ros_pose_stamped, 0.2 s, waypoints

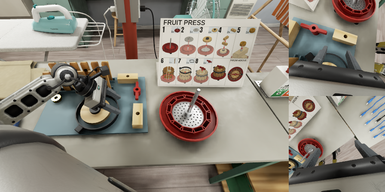R 561 -273 301, 0 0 -100, 0 -100 0, 110. L 344 264 80, 31 -51 -80, -86 -52 0, 60. Base. Head 26 52. Camera 108 33 525, 56 27 -78, 43 -90 0
right_pose: {position: {x: 0.5613, y: -0.2733, z: 0.3015}, orientation: {x: -1.000, y: 0.000, z: 0.000, w: 0.001}}
right_gripper: {position: 0.1100}
left_pose: {position: {x: 0.3445, y: 0.2641, z: 0.0796}, orientation: {x: 0.826, y: -0.466, z: 0.277, w: 0.155}}
left_gripper: {position: 0.0595}
base: {forward: 0.0000, left: 0.0000, turn_left: 0.000}
head: {pan: 0.449, tilt: 0.901}

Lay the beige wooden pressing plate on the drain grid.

right_pose: {position: {x: 0.5611, y: -0.2735, z: 0.3016}, orientation: {x: -1.000, y: 0.000, z: 0.000, w: 0.000}}
left_pose: {position: {x: 0.3255, y: 0.3124, z: 0.0757}, orientation: {x: 0.832, y: -0.461, z: 0.272, w: 0.148}}
